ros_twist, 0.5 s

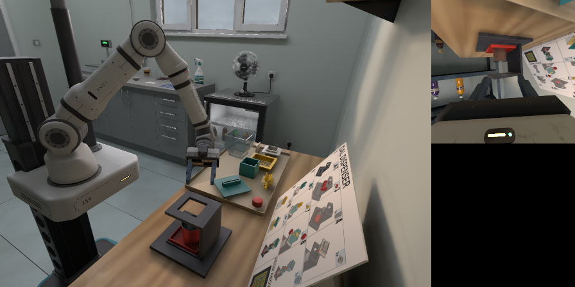R 495 133 938, 41 -86 -31, 90 43 0, 64. Base. Camera 791 -349 1322, -42 81 -42, 88 47 4

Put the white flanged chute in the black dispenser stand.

twist: {linear: {x: 0.017, y: 0.269, z: 0.047}, angular: {x: 0.52, y: 0.04, z: 0.03}}
gripper: {position: 0.064}
cmd_vel: {linear: {x: 0.000, y: 0.000}, angular: {z: 0.000}}
